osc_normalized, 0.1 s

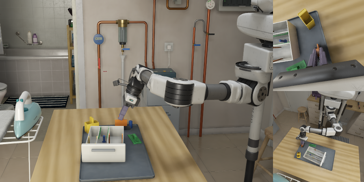R 738 -218 64, 41 -3 -91, -6 -100 1, 8. Camera 850 1208 604, -12 -95 -28, -99 12 1

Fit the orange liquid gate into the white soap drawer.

[0.000, 0.000, 0.044, 0.000, 0.000, 0.000, 0.90]
